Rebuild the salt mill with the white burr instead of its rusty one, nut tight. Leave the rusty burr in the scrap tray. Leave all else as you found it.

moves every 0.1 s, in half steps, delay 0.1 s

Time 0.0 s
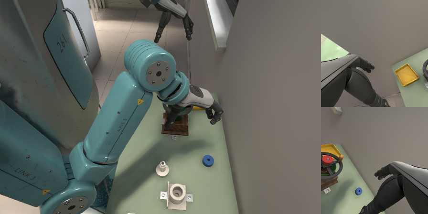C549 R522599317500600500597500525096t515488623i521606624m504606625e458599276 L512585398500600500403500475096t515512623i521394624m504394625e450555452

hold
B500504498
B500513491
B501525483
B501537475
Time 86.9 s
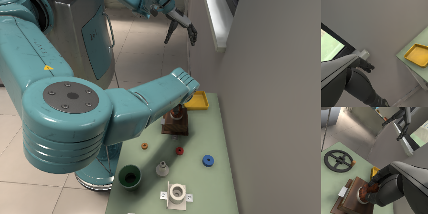C549 R518629356500600500528500596013t516533624i524561625m506561625e474553279 L522607433500600500400500506096t515512623i521394624m504394625e478595495

Ri499493498m500492497
Ri499492498
R501492502
R501478502
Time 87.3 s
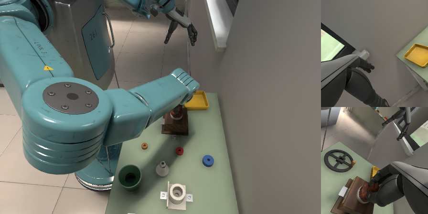C549 R518629355500600500528500596011t515534624i524560625m506560625e474553279 L522607433500600500400500506096t515512623i521394624m504394625e478595495

R501456502
R501434502
R500420500
R500414500e488460491
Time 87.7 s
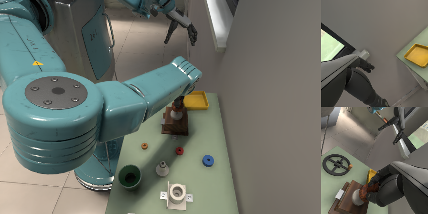C549 R518617355500600500528500596011t515534624i524560625m506560625e472548277 L522607433500600500400500506096t515512623i521394624m504394625e478595495

R501414502e494460497
R501414502e494466497
R511428516e510470510
R532450544e540476535
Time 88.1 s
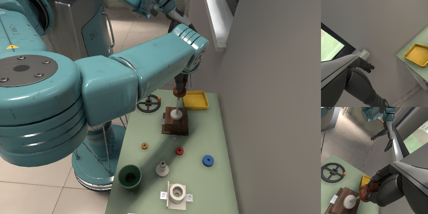C549 R519600357500600500528500596011t515534624i524560625m506560625e471541277 L522607433500600500400500506096t515512623i521394624m504394625e478595495

R551476570e564486558
R561496585e573494574
R562518587e570504580
R557542578e559518577
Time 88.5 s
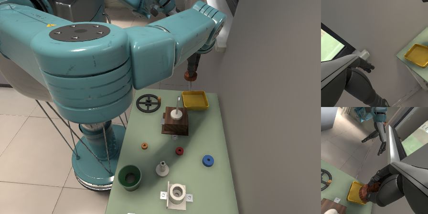C549 R531598373499600500527500596011t515534624i524560625m506560625e486539292 L522607433500600500400500506096t515512623i521394624m504394625e478595495

R547566563e546534566
R535580547e535544554
R524588530e522550540
R515588519e516552532
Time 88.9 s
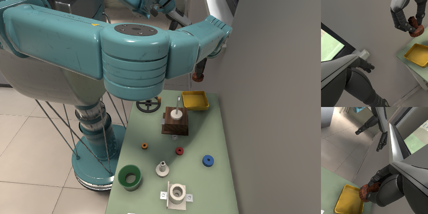C549 R539614384499600500527500596011t515534624i524560625m506560625e494548304 L522607433500600500400500506096t515512623i521394624m504394625e478595495

R507588512e506552524
R504588507e505552522
R505574504e501544518
R501554502e500532512
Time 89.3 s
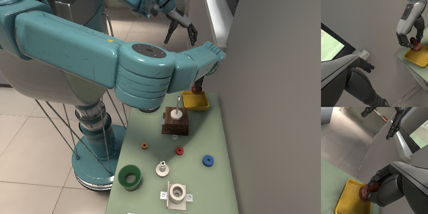C549 R540632386499600500528500596011t515534624i524560625m506560625e495559309 L522607433500600500400500506096t515512623i521394624m504394625e478595495

R500528500
hold
Rt503515496i498492497
hold
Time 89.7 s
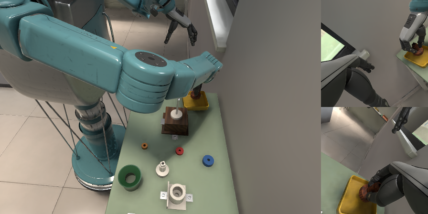C549 R540636386500600500528500596011t515534624i524560625m506560625e495561310 L522607433500600500400500506096t515512623i521394624m504394625e478595495

hold
R502510499
R502522499
R500530500
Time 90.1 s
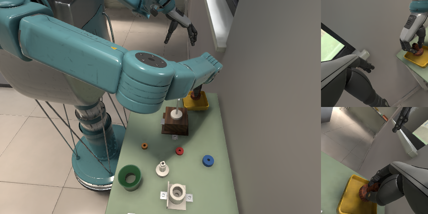C549 R540638386500600500528500596011t515534624i524560625m506560625e495563311 L522607433500600500400500506096t515512623i521394624m504394625e478595495

R500532500
R500528500
R500520500t501511496i498494498m500495498
R500510500t500504499i499498499m500498499
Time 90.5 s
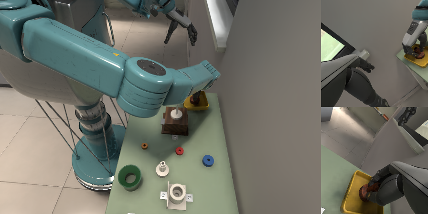C549 R540644386500600500528500596011t515534624i524560625m506560625e494567312 L522607433500600500400500506096t515512623i521394624m504394625e478595495

Rt500499500i500501500m500501500
Rt500499500i500501500m500502500
Rt500498500i500502500m500502500
Rt500498500i500502500m500503500
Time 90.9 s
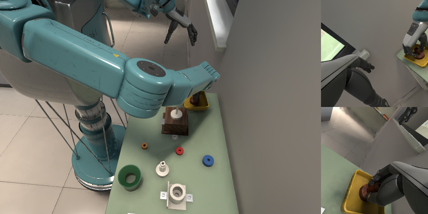C549 R540644386500600500528500596015t515532625i524562625m506562625e494567312 L522607433500600500400500506096t515512623i521394624m504394625e478595495

Rt500494500i500506500m500506500
Rt500493500
Rt500495500i500503500m500503500
Rt500498500
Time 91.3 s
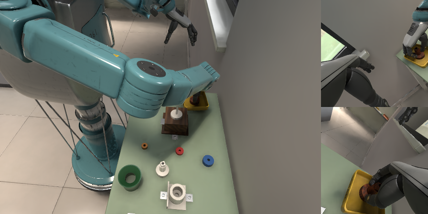C549 R540645386500600500528500596026t515526625i524567625m506567625e494567312 L522607433500600500400500506096t515512623i521394624m504394625e478595495

hold
Rt500501500
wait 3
R500498500t500497500i500503500m500503500
R500488500
R500474500
R500450500e505464488
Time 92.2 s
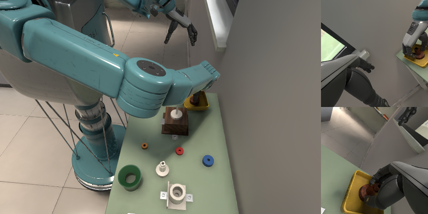C549 R540642386500600500528500596031t515524625i524570625m506570625e494566311 L522607433500600500400500506096t515512623i521394624m504394625e478595495

R501432497e505450484
R497422490
R491426480
R481444453500502500500
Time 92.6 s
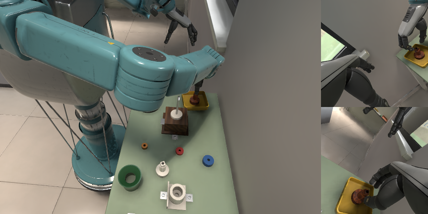C549 R539627384500600500528500596031t515524625i524570625m506570625e494555306 L522607433500600500400500506096t515512623i521394624m504394625e478595495

R470464430500504500500
R463480413501506502500e453476421
R459490406501506502500
R457498403498504501500
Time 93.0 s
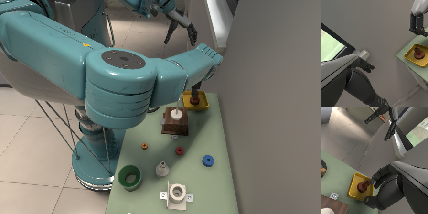C549 R532621367500600501531499595031t515524625i524570625m506570625e484550290 L522607433500600500400500506096t515512623i521394624m504394625e478595495

R457500403498504501500
R457502403500506500500
R457502403501506502500e423496440
R459502402499504503500
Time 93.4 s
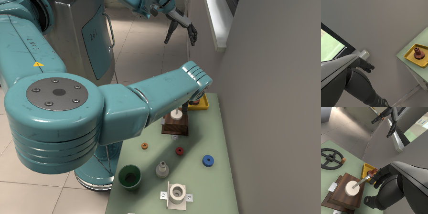C549 R523621346500600501535499594031t515524625i524570625m506570625e468550275 L522607433500600500400500506096t515512623i521394624m504394625e478595495

R460504403498504501500
R457510403500506500500
R458512404500506500500
R461514410
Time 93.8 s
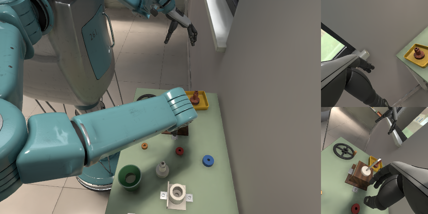C549 R514623325501600501539499592031t515524625i524570625m506570625e450551266 L522607433500600500400500506096t515512623i521394624m504394625e478595495

R465518417498504501500
R469528424
R474534437500504500500
R484532459
